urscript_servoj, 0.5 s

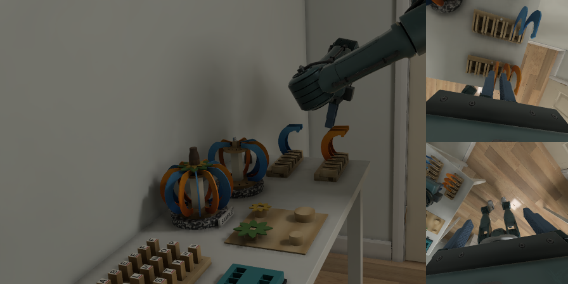R joints 113 29 -81 111 -64 100 -94, 345 -72 406, 0 0 -100, 0 -100 0, 110. L joints 52 42 -61 110 52 -101 94, 452 204 141, 18 13 -98, 61 -79 1, 13. Torso joints 465. Base. Camera -688 1134 518, 87 -42 -27, -46 -89 -8
servoj([1.9671, 0.5132, -1.4191, 1.9455, -1.1155, 1.7524, -1.6394]) # right
rq_move(0) # right
servoj([0.9043, 0.7295, -1.0616, 1.9273, 0.9023, -1.7695, 1.6449]) # left
rq_move(224) # left
set_torso([0.465])
set_base([0.000, 0.000, 0.0000])

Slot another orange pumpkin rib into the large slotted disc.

servoj([0.8702, 0.7249, -1.0808, 1.9055, 0.8645, -1.7247, 1.6380]) # left
